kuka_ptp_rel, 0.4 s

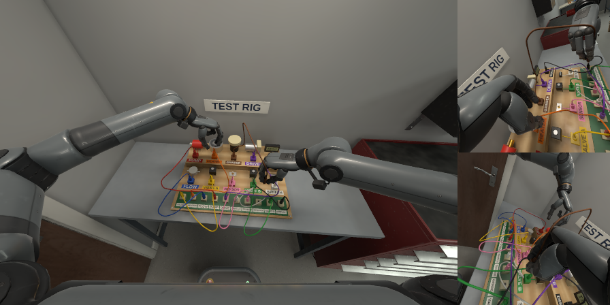R joints 25 91 -40 141 93 -32 -8, 415 -132 175, -5 21 -98, 49 86 16, 2, tips 17 36 124, 24 57 125, 6 53 126, -14 43 56. L joints 58 59 -55 107 93 -57 -2, 561 66 203, -18 -10 -98, -52 86 0, 27, tips 17 -25 123, 25 -69 125, 6 -68 125, -13 -40 67. Torso joints 750. Base. Head 0 49. Camera 129 0 642, 66 0 -75, 0 -100 0

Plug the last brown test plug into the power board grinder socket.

R: PTP_REL {A1 -0.50, A2 -1.12, A3 -1.11, A4 -0.40, A5 -2.14, A6 0.25, A7 0.40}
R: GRIP(0.0)
L: PTP_REL {A1 0.02, A2 -0.07, A3 0.00, A4 -0.15, A5 0.06, A6 -0.03, A7 -0.10}
L: GRIP(26.8)
